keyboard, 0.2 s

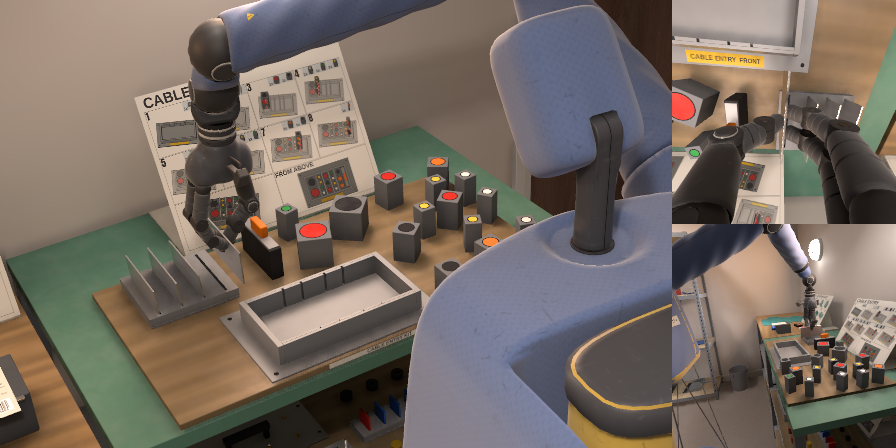R -250 963 1539, -7 100 -1, -86 -6 -50, 0, tips 0 -10 176, 15 10 178, -15 9 178. Camera 1972, -3 53 85, 100 7 0

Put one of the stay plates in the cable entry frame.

> d33 r2 s28 j1
